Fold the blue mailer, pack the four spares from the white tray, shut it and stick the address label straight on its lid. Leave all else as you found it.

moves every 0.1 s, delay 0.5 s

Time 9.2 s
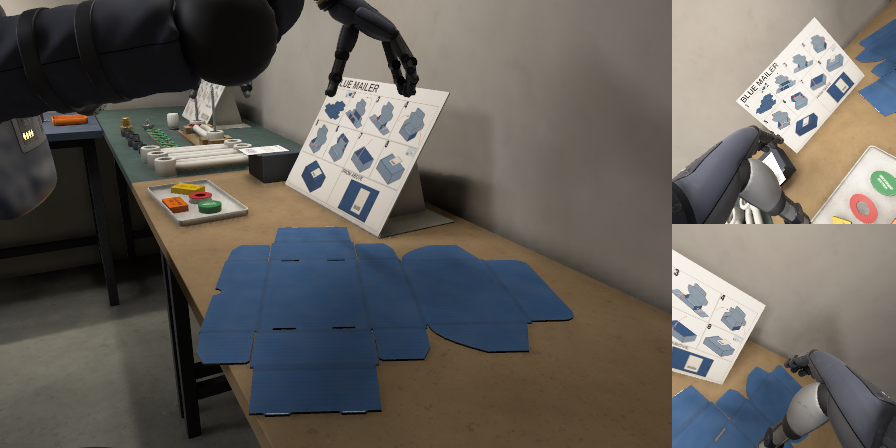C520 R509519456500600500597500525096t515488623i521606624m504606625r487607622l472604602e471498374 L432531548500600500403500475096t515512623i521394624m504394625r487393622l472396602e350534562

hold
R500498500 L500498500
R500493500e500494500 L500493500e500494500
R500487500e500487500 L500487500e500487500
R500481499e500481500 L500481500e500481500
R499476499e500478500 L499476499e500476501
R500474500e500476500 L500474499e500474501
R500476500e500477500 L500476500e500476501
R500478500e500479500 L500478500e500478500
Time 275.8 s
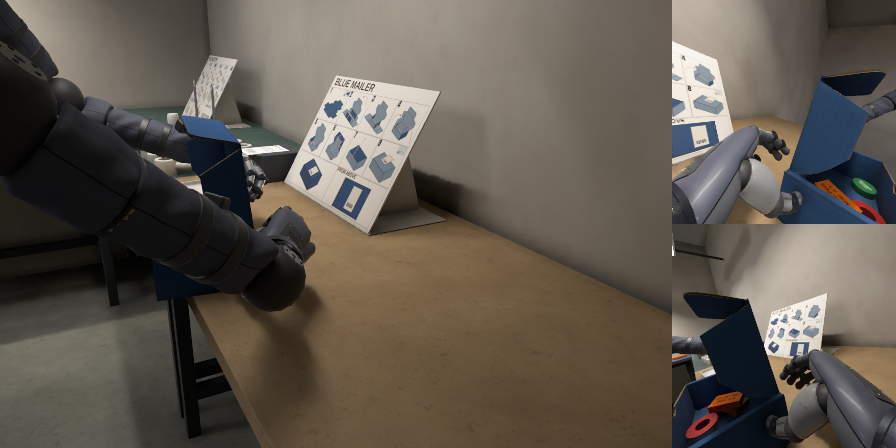C520 R469572430449550570558460571053t515512624i521580625m504580625r487580622l473582610e437511340 L452572483503549413411541520053t515488625i524420626m507421625r490460566l479461560e359532520

R516500506t502504500 L517500505
R510500504t502504500 L511499503
Rt502504500
R499499501t502504500
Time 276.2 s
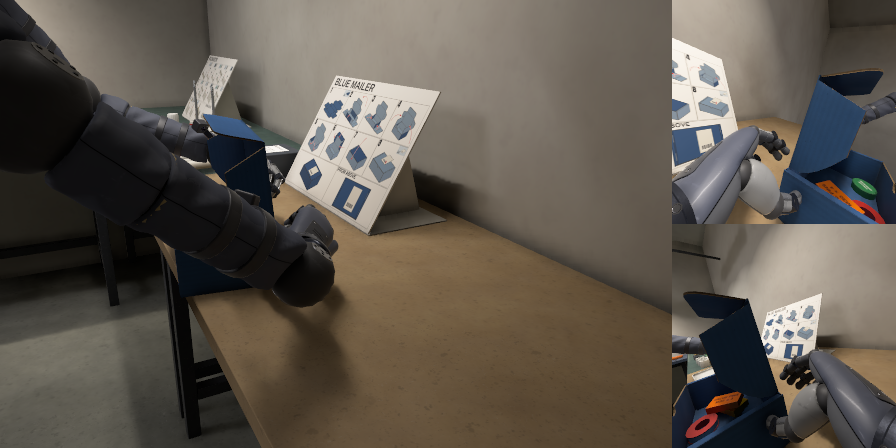C520 R478572433449550570558459571052t514513624i521580625m504580625r487580622l473582610e440512348 L459572485503549413411540520052t515487624i524420626m507421625r490460566l479461560e369529517

Lt502496501
L500500499
R500500500 L501500500t503497501
R503497497t503504500 L502498505500501499500
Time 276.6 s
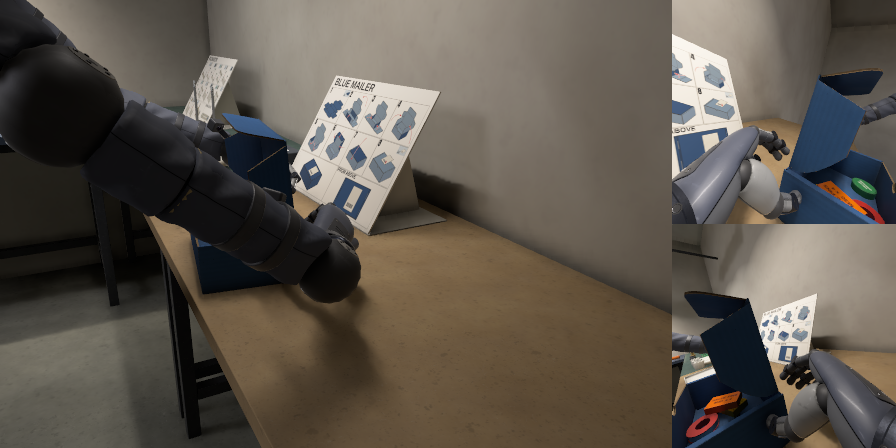C520 R483572435449550570558460571052t514514624i521580625m504580625r487580622l473582610e442513354 L465572487503549413411540520051t514487624i524420626m507421625r490460566l479461560e376527515

R507491493500501500500 L502493511
R509482493 L504483512500501500500
R508474496500499499500t499498500e508482487 L504475509501502500500t499502499
R503470500500494495500t498497500 L503470503502505496500
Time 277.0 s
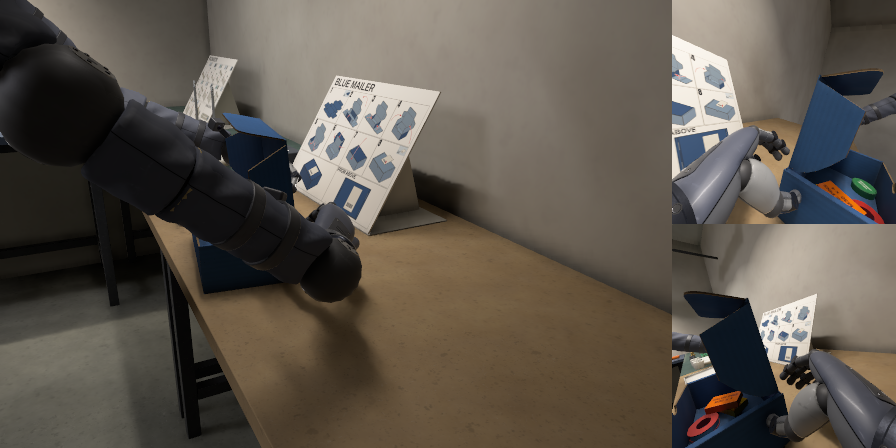C520 R483572435449550570558459571051t514514624i521580625m504580625r487580622l473582610e442513354 L465572488503549413411540520051t514486625i524420626m507421625r490460566l479461560e376526515

R499469502500490492500 L501470500504509493500e502489512
R497470503501488490500t499498500 L500470497505512492500t499501500e507486511
R497471502501487490500 L499470495506513492500e509486509
R496471503500487490500 L498470494506513492500
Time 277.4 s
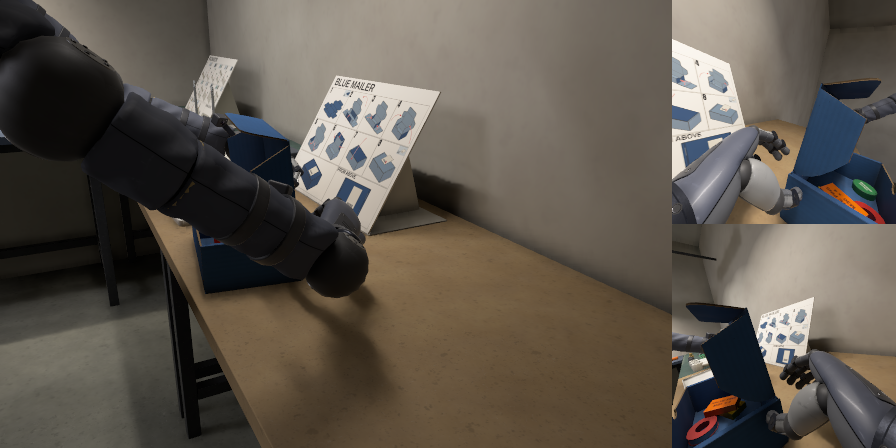C520 R486567433450550570558459570048t517517624i521580625m504580625r487580622l473582610e444508350 L466567491502549413411541521048t517483625i524420626m507421625r490460566l479461560e377524518

R496470504500487490500 L499469495506513491500
R496470504500487490500 L499470495506514491500
R495470505501487490500 L499470494506513491500
R494473504501488490500 L497472493505512492500
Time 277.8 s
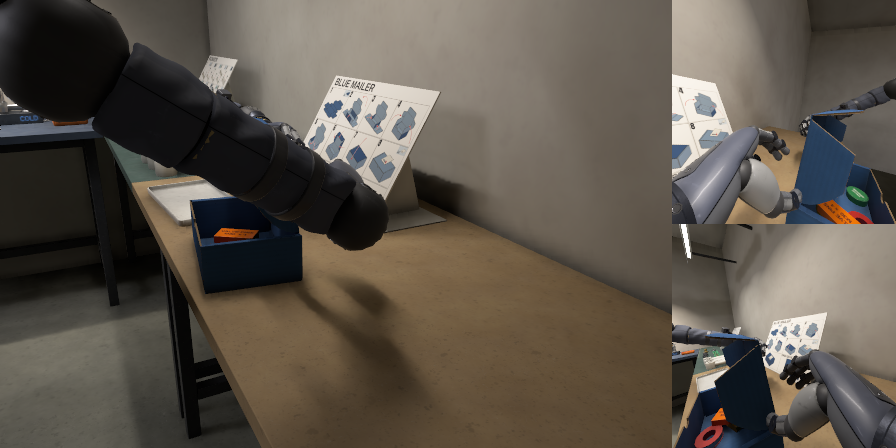C520 R486554433446556563542453577051t515514624i521580625m504580625r487580622l473582610e448500348 L467555491495555417420547536051t515486624i524420626m507421625r490460566l479461560e379519523

R491477503500490492500 L494477492504510494500
R488487501500494495500 L490487491503506496500
R486496500 L488496491
R490501500 L492500495
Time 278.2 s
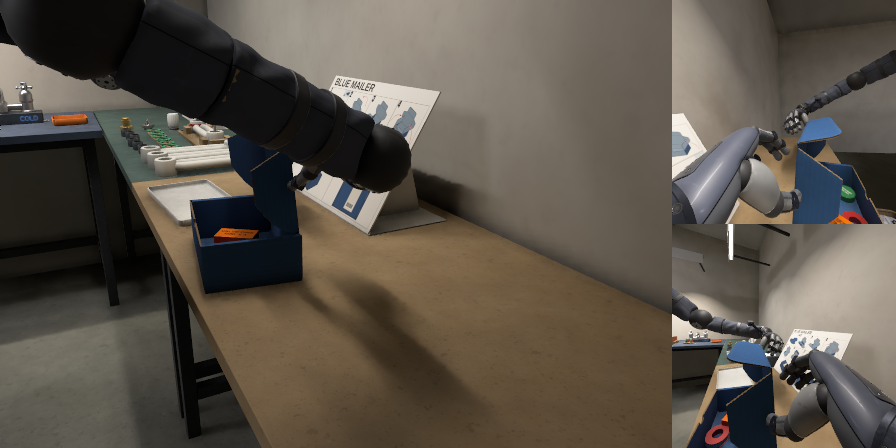C520 R484542435444564553519448583051t515514624i521580625m504580625r487580622l473582610e451492349 L466542489487564424435552555051t515486624i524420626m507421625r490460566l479461560e384513525

L497500498
hold
R500500500
hold
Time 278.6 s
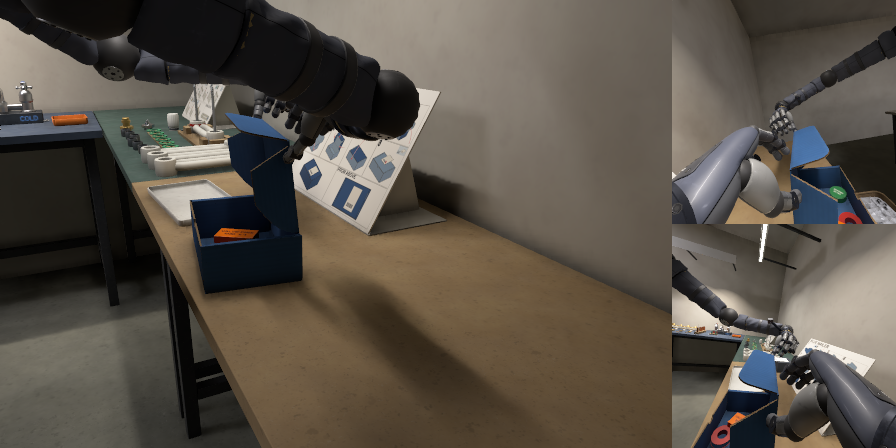C520 R480534435445569546503446584051t515514624i521580625m504580625r487580622l473582610e452488346 L463534486484569430447554565051t515486624i524420626m507421625r490460566l479461560e382512527

hold
R500505500502502501500 L501505500497499499500
R500511501505503502500 L501511499495498498500
R497512500508504502500 L498512498492496497500
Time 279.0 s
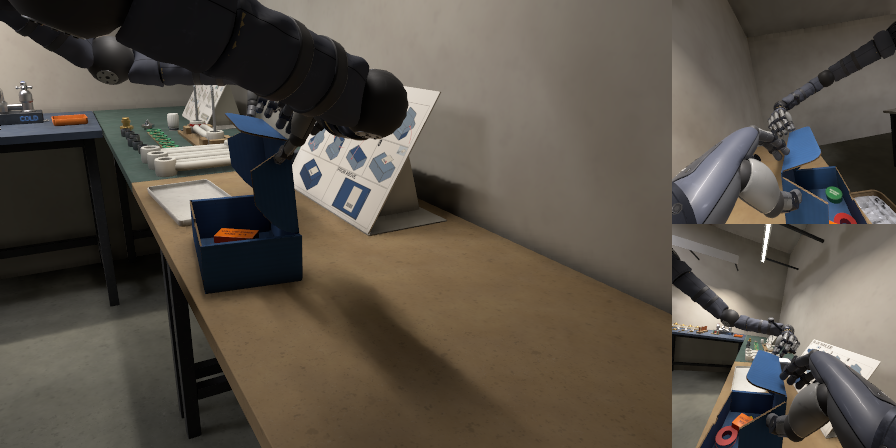C520 R478535435445569546503446584051t515514624i521580625m504580625r487580622l473582610e452488346 L461535485484569430447554565051t515486624i524420626m507421625r490460566l479461560e381513527

R493509499511506502500 L494509497490495496500
R488508498514507501500 L489508495489494493500e478519498
R485508497515508500500 L487507494488492491500e474521496
R484508497515507499500 L486508493488493490500e473522493
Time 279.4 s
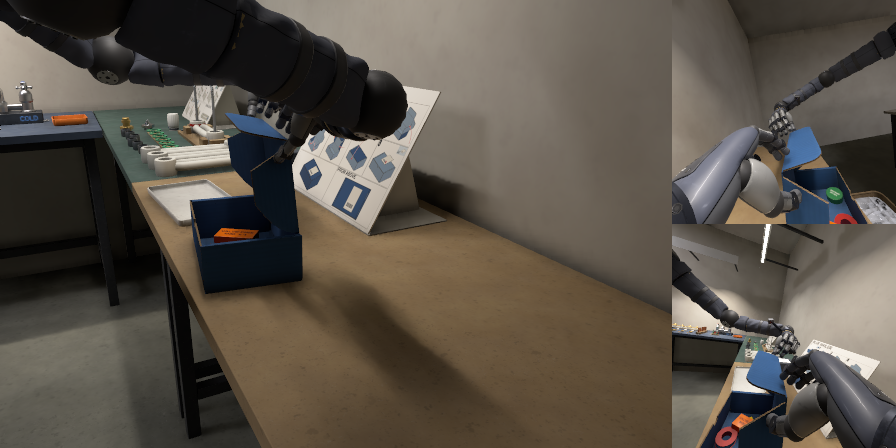C520 R478536435445568549505445583051t515514624i521580625m504580625r487580622l473582610e451490346 L462536485485567427447556563051t515486624i524420626m507421625r490460566l479461560e381514526

R484509497514506497500 L485509494490494490500
R483509497510504495500i500499500 L484508494494496491500
R482509496505501494500 L483508494499499492500i500501500
R481509495502500494500i500498500 L483508494501500494500
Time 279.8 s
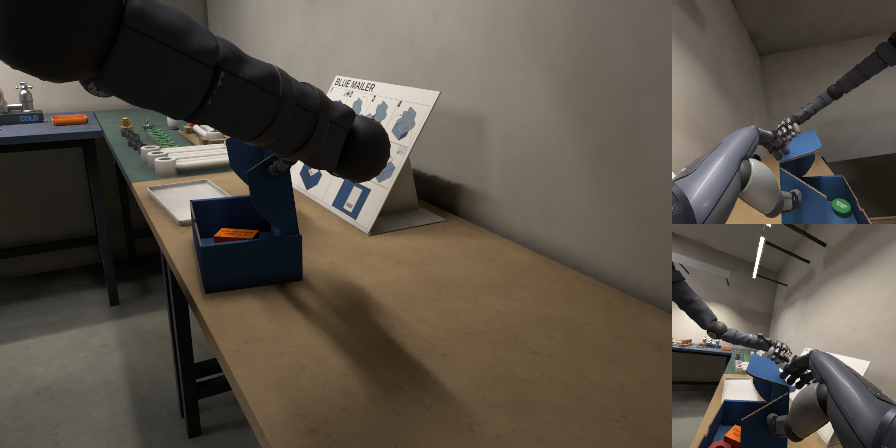C520 R475539435448556564513431571052t515514624i521580625m504580625r487580622l473582610e446498340 L459539483496557418447569550051t515486624i524420626m507421625r490460566l479461560e373522524

R483509495501500495500i500497500 L484509494501500496500
R489506498 L490506496501500498500
Ri500496500
R500501500 Li500502500
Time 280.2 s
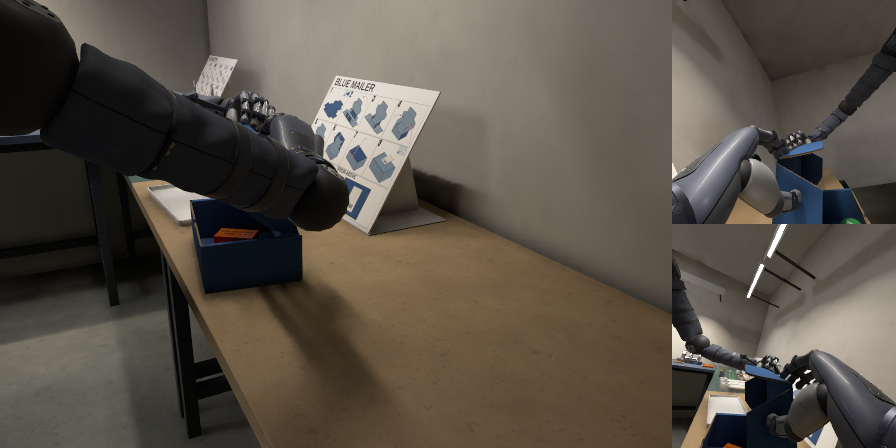C520 R468542434456547577514419557052t515513624i521581625m504580625r487580622l473582610e440504335 L453542480510546412455581537051t515486624i524419626m507421625r490460566l479461560e363529521

hold
Rt501501500i499496500
Li499501499
R496504499500499499500i499496499 L496503499500500499500
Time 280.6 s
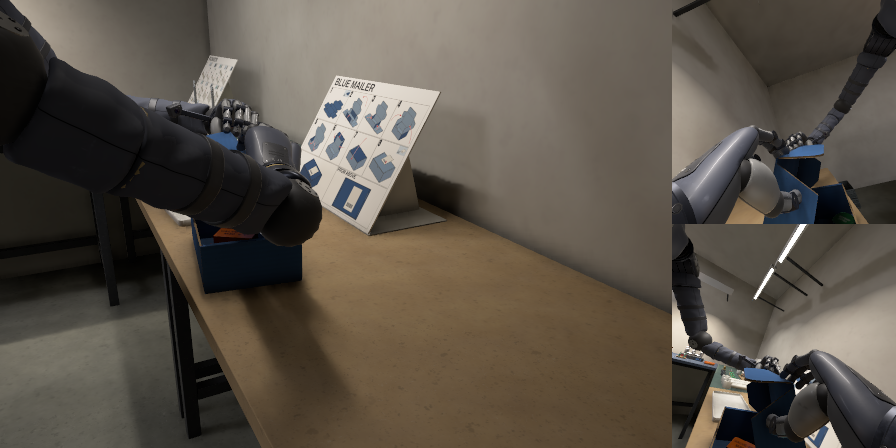C520 R463545433459548578510418556053t515513624i521581626m504580625r487580622l473582610e438505333 L448545478513547413459583539051t515486624i524420626m506420625r490460566l479461560e359531521

R489509497501499498500 L489508496501500498500
R484514496499499497500t500501500 L483513495502500498500
R484516495496498497500i499495500 L483515495504500499500i500502500
R488515495493497497500t500502500 L486514497507502502500i500502501
R492513495489497497500 L490512499511503504500
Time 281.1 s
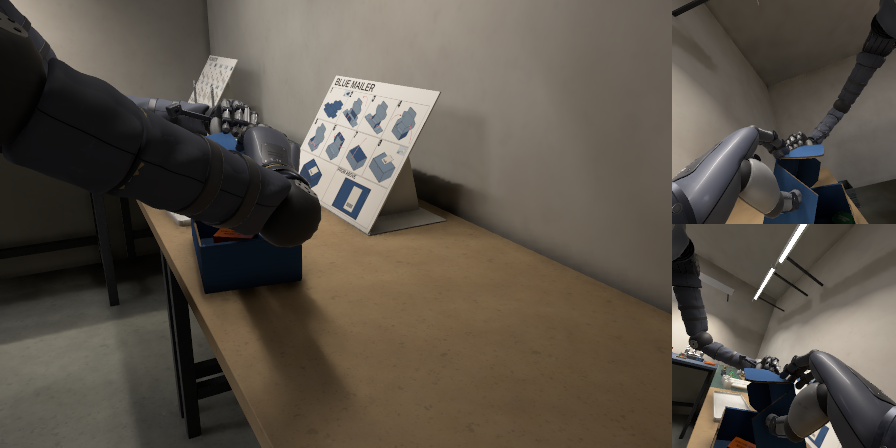C520 R462545432459548577509418556052t515513624i521581626m504580625r487580622l473582610e438505333 L447545478513547413459583539051t515486624i524420625m506420625r490460566l479461560e358531521

R495511496485496497500 L493510500513504506500
R496509497483495497500t500501500 L495508500514505507500e502487517
R497507498483495497500t500499500m500498500e512479500 L496507500515505508500i499500500
R497508498483495496500i499498500 L496507500516505507500
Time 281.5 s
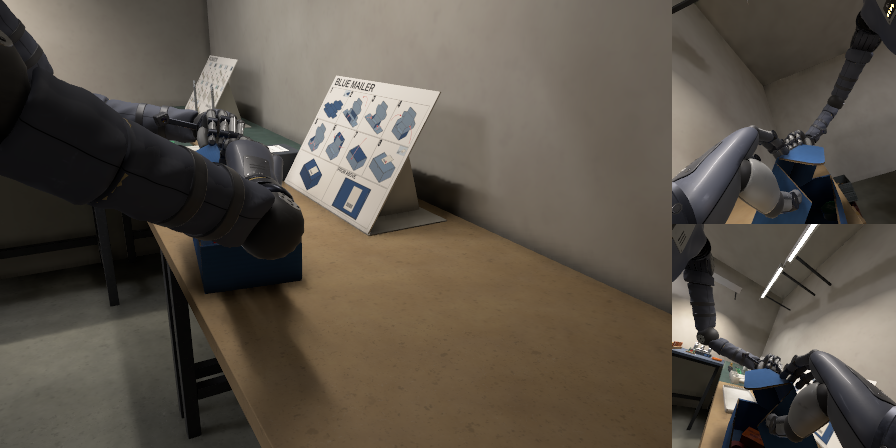C520 R456551430458553574504420559052t515514624i521579625m504580625r487580622l473582610e436506330 L440551476512553416461580544051t515486624i524421625m506419625r490460566l479461560e352533521

R497509498483495495500i499499500 L497508499516506506500
R497509498484495495500 L497508499516506505500
R499507499487496496500m500498500 L498506499513504504500i501499500
Ri500501500m500497499 L499503500
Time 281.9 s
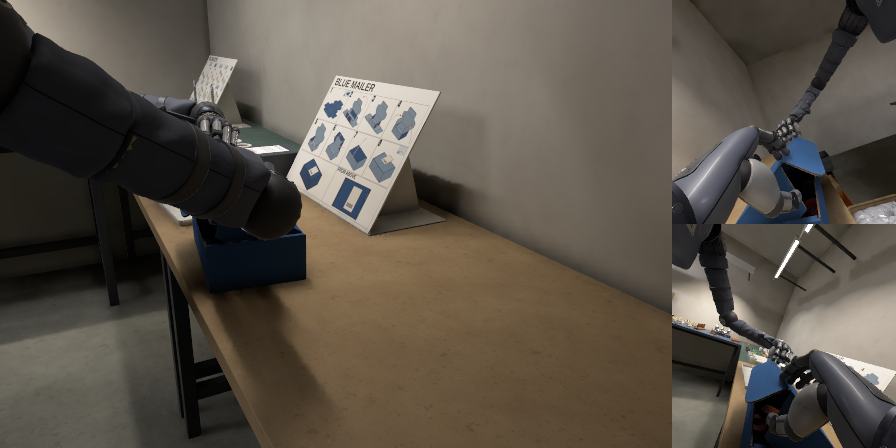C520 R453556428457570557496435576050t515515624i521578625m504581625r487580622l473582610e439498329 L437556476501569428457565562050t515486624i524421626m506420625r490460566l479461560e352528528

R500501500
Ri500502500
Ri500502500m500497500
R504497500500500504500t500492500i500510500m500506500r500508500l500508499 L503496501498499503500t500508500i500492500m500492500
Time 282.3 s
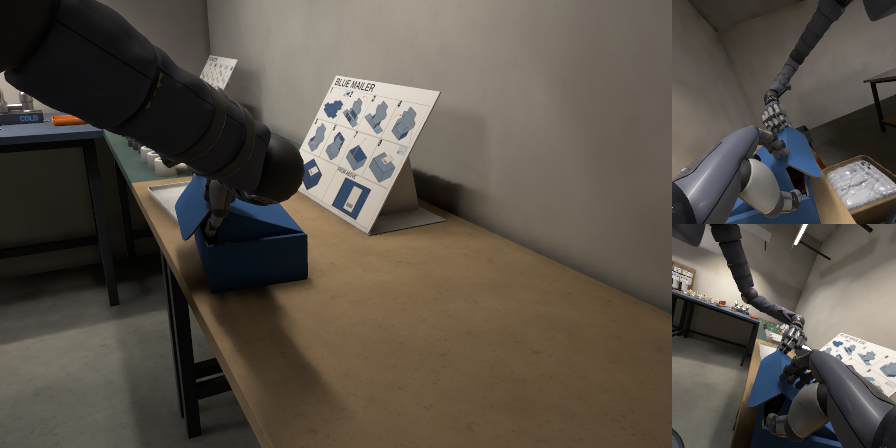C520 R452559427459583537486454588050t515514624i520577625m504581626r487580622l473582610e444492331 L435560476490583445458546578051t515486624i523421626m506420625r490460566l479461560e356524532

R511489500500501512500t500491500m500508500r500509500 L508489504493498509500t500517500i500483500m500483500
R517483501500501517500t500493500m500509500 L512484506490496513500t500518500i500483500m500482500
R518482502500501518500m500506500l500502500 L513483506489496514500
R521483497499502517500m500502500 L512483513489496514500
R525485486499501515500m500499500 L509484524491497513500m500499500
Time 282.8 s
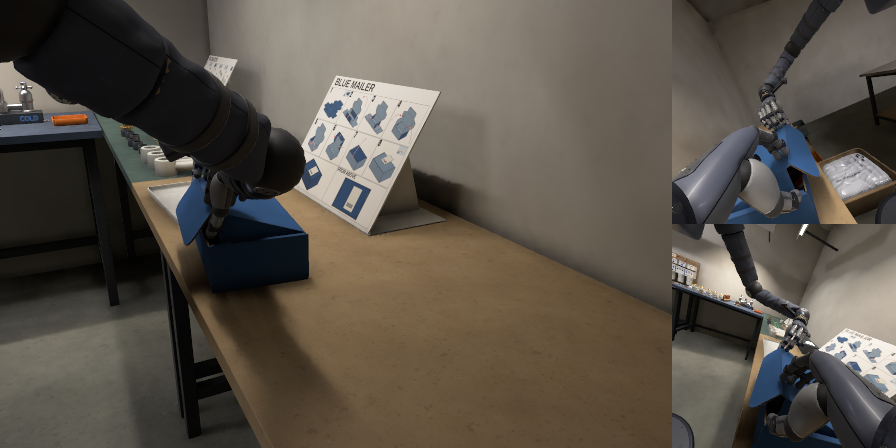C520 R452560427459584536486455588051t515514624i521579625m504580625r487580622l473582610e444491332 L435560477489584446457545579051t515486624i524420626m506420625r490460566l479461560e356523532

R529486475498501512500 L508486535495498510500
R531486469497502508500 L508487544498499507500
R525486475497505501500 L514491535503501502500
R511486491498508493500 L523496512509502495500
